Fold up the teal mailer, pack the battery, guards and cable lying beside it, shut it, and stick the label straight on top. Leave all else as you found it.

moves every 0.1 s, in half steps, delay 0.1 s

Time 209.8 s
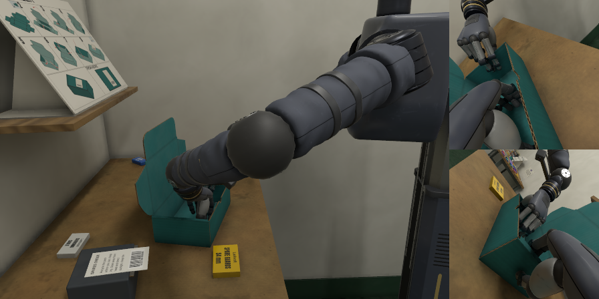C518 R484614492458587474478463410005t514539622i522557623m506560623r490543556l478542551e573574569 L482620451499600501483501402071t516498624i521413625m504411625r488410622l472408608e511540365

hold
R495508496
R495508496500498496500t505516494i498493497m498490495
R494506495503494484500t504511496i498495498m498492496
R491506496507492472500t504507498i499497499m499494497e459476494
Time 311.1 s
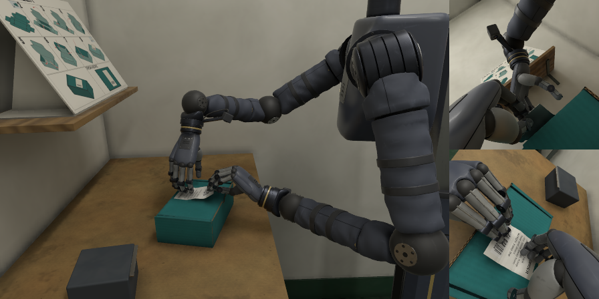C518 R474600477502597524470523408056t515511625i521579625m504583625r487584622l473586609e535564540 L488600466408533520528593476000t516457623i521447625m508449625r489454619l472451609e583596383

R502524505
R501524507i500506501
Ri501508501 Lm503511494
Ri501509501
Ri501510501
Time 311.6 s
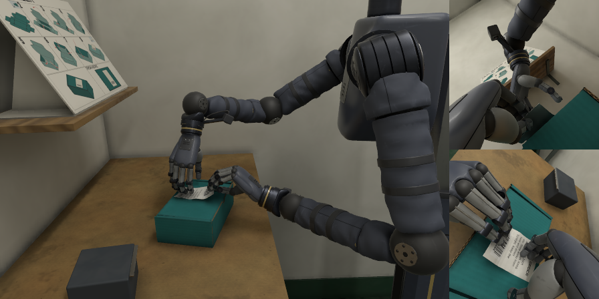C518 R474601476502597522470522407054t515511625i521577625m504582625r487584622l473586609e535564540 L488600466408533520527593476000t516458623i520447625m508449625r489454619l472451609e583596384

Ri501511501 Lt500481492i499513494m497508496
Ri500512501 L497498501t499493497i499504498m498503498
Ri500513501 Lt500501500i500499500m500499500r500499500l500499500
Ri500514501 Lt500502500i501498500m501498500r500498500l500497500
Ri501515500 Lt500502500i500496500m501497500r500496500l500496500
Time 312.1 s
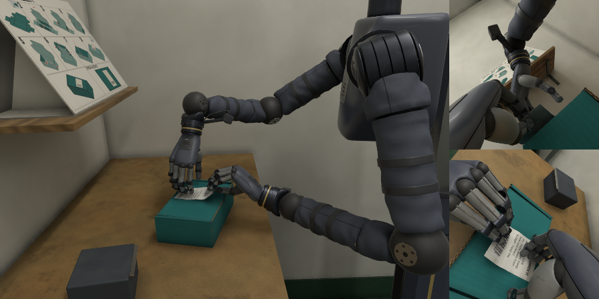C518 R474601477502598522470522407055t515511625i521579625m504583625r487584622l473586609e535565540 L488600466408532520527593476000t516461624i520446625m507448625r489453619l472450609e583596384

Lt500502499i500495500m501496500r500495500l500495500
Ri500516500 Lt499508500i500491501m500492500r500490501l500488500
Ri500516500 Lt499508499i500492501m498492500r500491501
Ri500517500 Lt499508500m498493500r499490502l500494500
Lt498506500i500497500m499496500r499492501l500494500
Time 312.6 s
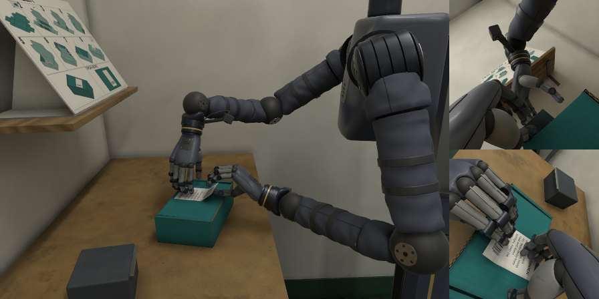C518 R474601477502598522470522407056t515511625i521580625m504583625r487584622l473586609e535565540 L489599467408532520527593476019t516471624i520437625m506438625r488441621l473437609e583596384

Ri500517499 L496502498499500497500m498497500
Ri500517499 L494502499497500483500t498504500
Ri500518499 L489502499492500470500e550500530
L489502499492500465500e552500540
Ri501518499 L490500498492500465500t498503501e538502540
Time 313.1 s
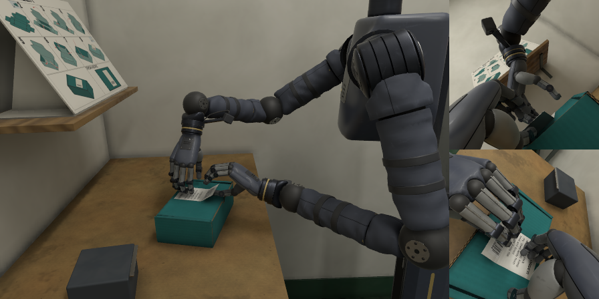C518 R474601477502597522470522407057t515511625i521581625m504583625r487584622l473586609e535564540 L488600467415549519544586472024t516474624i521435625m504435625r488435621l473433609e591596389

Ri501518499 L490498498493500468500t498502501e508504520
Ri501518499 L492498498493500468500t498501501e466506488
Ri501518499 L494500499493500468500e446504474
Rm500499500 L499504497492500470500t498499500
Ri500519499 L508504497493500477500t498499500
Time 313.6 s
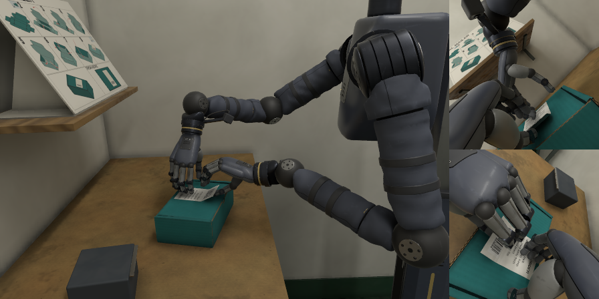C518 R474601477502597522470522407057t515511625i522582625m504583625r487584622l473586609e535564540 L488600467433573514566567467024t515474625i521435625m504435625r488435621l473433609e584597389

L517502497496502485500t499499500
L521500492t501498500
L527502491499500497500
Rm500501500 L530498492t501498500
L530494492e536492495
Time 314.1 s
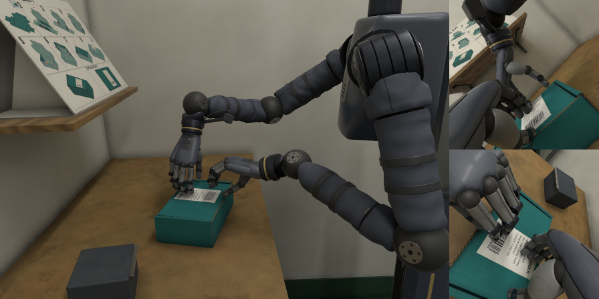C518 R474601477502598522470522407057t515511625i521582625m504583625r487584622l473586609e535564540 L495600465438577513570562465022t515471625i521435625m504435625r488435621l473433609e587596385

Ri500520498 L520496492
L504500495
hold
Ri501520498 L496502500501500498500
hold
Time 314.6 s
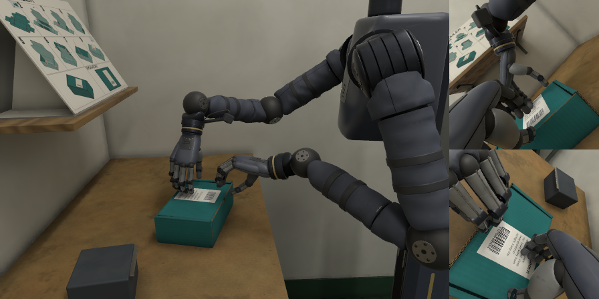C518 R474601477502597522470522407057t515511625i521582625m504583625r487584622l473586609e535564540 L499599464438578513571562466021t515471625i521435625m504435625r488435621l473433609e591595385

L495502497
R500512500 L492488479501500503500
R501494498 L488468455502500510500
R522490491 L491468449505500518500
R552494483i500499501 L498480462507498528500e556476485
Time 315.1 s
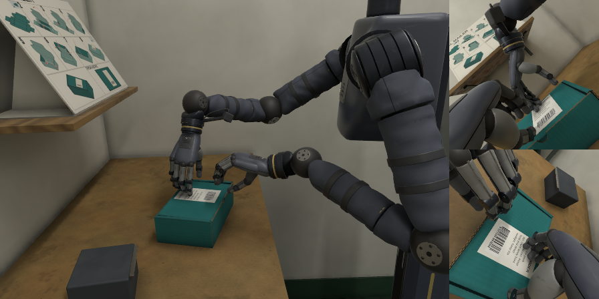C518 R477600476503597524470524408067t515511625i522602624m504583625r487584622l473586609e535564541 L496593456431571515564570468021t515471625i521435625m504435625r488435621l473433609e592592377

R553502490502500501500i499485502 L507490477507498532500e581480516
R526512501i499483502 L510498487506500529500e573484528
R503516504i500488500 L507504490505500527500e543486512
R496514500 L502508487506500529500e503488479
R497510501i500496500 L502504487507502528500e476492462
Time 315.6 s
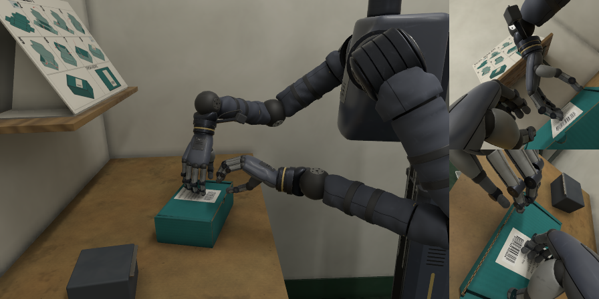C518 R483601475502597524470523407058t515511625i522585625m504583625r487584622l473586609e538567542 L498592452416551518545585472021t515471625i521435625m504435625r488435621l473433609e605587378

R500498504i499497500 L503498495505502518500e480496473
R509490504
R538490494
R555500486i500501500
R538512489
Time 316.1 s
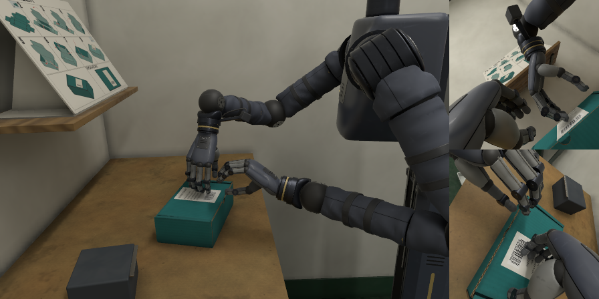C518 R489600474502597524470524408057t515511625i521582625m504583625r487584622l473586609e540569544 L498592452412543520538589473021t515471625i521435625m504435625r488435621l473433609e602587375

R511516496
R498514499
R499508502
R498496504
R495488497
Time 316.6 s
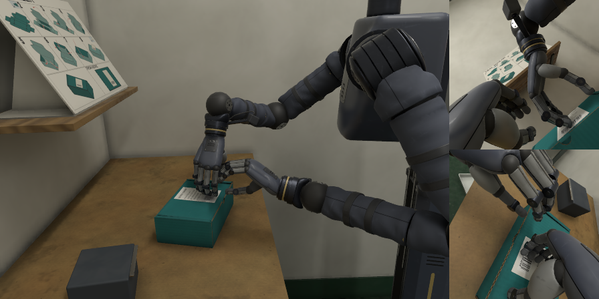C518 R491601473502597524470524408057t515511625i521582625m504583625r487584622l473586609e541570544 L498592451412543520538589473021t515471625i521435625m504435625r488435621l473433609e602587375

R478488476
R470498466
R480514477
R495518493
R500500500
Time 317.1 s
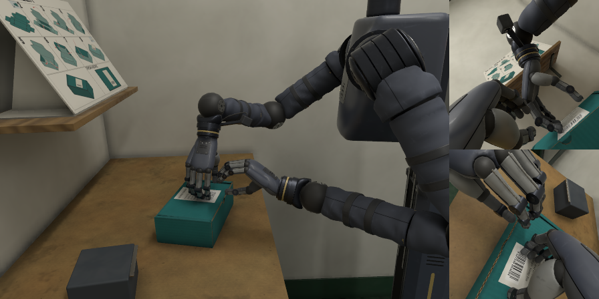C518 R486601468502597524470524408056t515511625i521581625m504583625r487584622l473586609e538568539 L498592451412543520538589473021t515471625i521435625m504435625r488435621l473433609e602587375

R488488507
R445488514
R421496518
R448512511
R485518504
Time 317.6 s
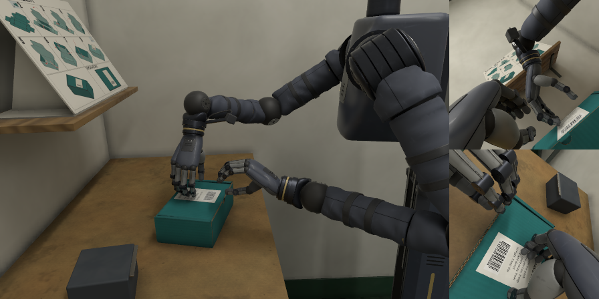C518 R474601471503597525470524408057t515511625i521583625m504583625r487584622l473586609e533564536 L498592451412544519538589473021t515471625i521435625m504435625r488435621l473433609e602587375

R502500501
R506490516
R509490555
R513498579
R512514554
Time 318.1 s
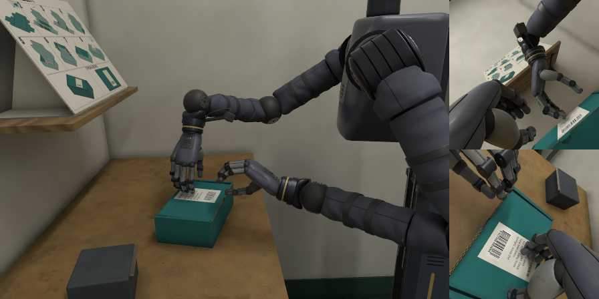C518 R476600481502597525470524408057t515511625i521583625m504583625r487584622l473586609e536564544 L498592451412544520538589473021t515471625i521435625m504435625r488435621l473433609e602587375

R506518516
R501500498
R513490495
R555490486
R581502483
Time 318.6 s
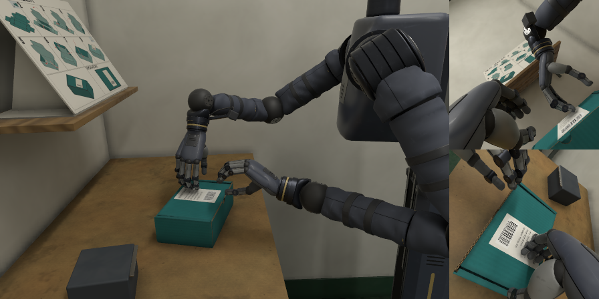C518 R484600481502597524470524408057t515511625i521583625m504583625r487584622l473586609e539567547 L498592451412544520538589473021t515471625i521435625m504435625r488435621l473433609e602587375

R555516491
R515522496
R499516497
hold
Ri501504501
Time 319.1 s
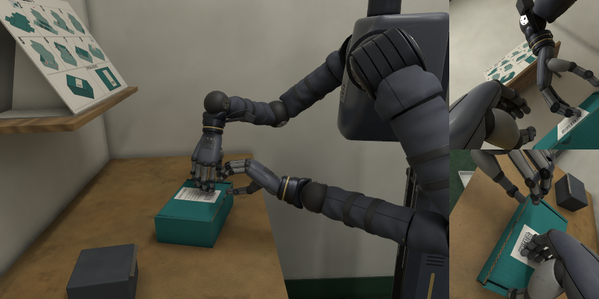C518 R489601480502597523470523407055t515511625i520580625m504582625r487584622l473586609e543570548 L498592451412543520538589473021t515471625i521435625m504435625r488435621l473433609e602587375

hold
R500504504i501505501
R502480510i501506501
R507456523
R516446550i500500499
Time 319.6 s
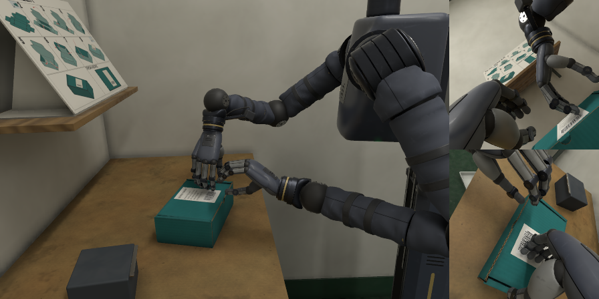C518 R490597482502597524470524408059t515511625i521585626m504583625r487584622l473586609e542568550 L498592451412544520538589473021t515471625i521435625m504435625r488435621l473433609e602587375

R528452576i500498500
R531456588i500498500
R529456587
R530456585
R527462573
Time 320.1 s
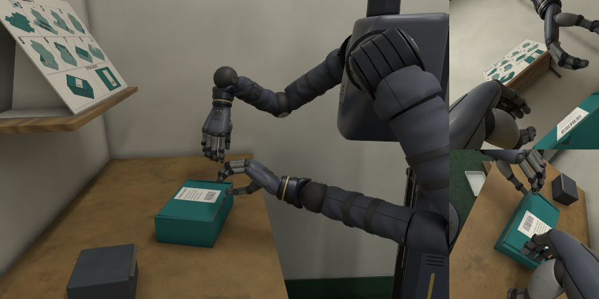C518 R498584505502597524470524408057t515511625i521583626m504583625r487584622l473586609e551563568 L498592451412544520538589473021t515471625i521435625m504435625r488435621l473433609e602587375

R514480540
R503496512
hold
R499500497
L499496488t500506500i500494500m500495500r500494500l500495500
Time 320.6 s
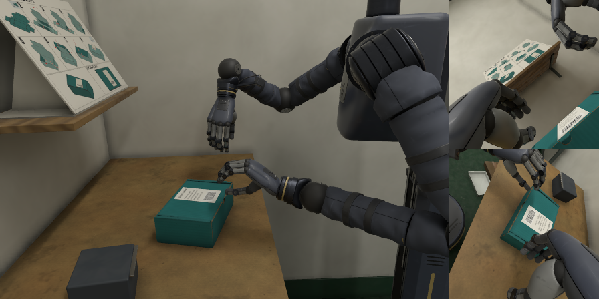C518 R499581510502597525470524408057t515511625i521583626m504583625r487584622l473586609e553562571 L498592451412544520538589473021t515471625i521435625m504435625r488435621l473433609e602587375

L496486454503500508500t500514500i500486500m500486500r500486500l500487500
R500500500 L490478422504500515500t500520500i500480500m500482500r500486501l499481500
L487474407504500520500m500485500r500487501l500485500
L487472407504500520500r500491500e464440414
L489472413503500517500e467438425
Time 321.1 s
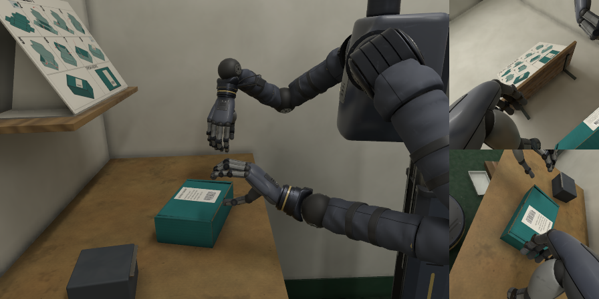C518 R499581510502597525470524408057t515511625i521583626m504583625r487584622l473586609e553562571 L495586432407531521526594476061t515491625i521415625m504415625r488417622l472412610e595575355

L490476424504498515500l500499499e477446442
L494486457502498510500l500498499
hold
Ll499498499
hold
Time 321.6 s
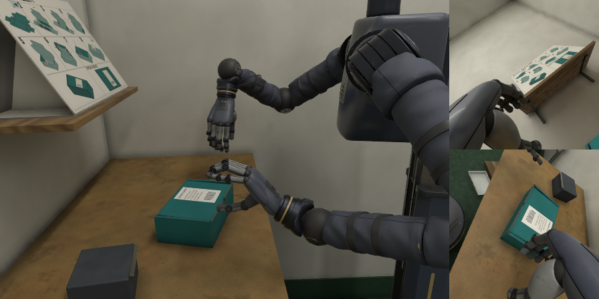C518 R500581510503597525470524408057t515511625i521583626m504583625r487584622l473586609e553562571 L494582422405524521519596478063t515492625i521414625m504414625r488414622l473414610e592568347

hold
hold
L501500498
hold
L500500500
hold
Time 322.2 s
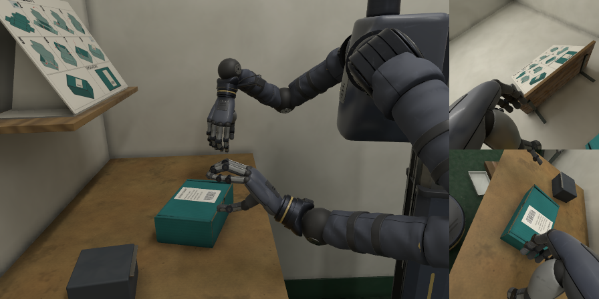C518 R500581510502597525470524408057t515511625i521583626m504583625r487584622l473586609e553562571 L494582422405524521519596477063t515492625i521414625m504414625r488414622l473415610e592568347

hold
hold
hold
hold
hold
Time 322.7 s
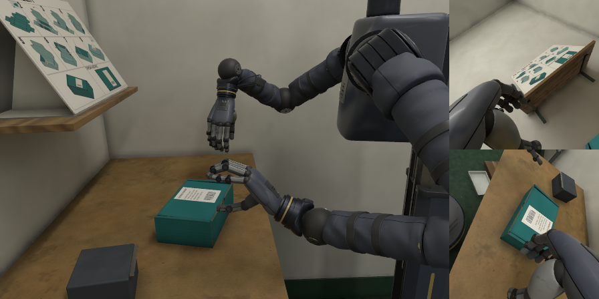C518 R500581510502597525470524408057t515511625i521583626m504583625r487584622l473586609e553562571 L494582422405524521519596477063t515492625i521414625m504414625r488414622l473415610e592568347

done
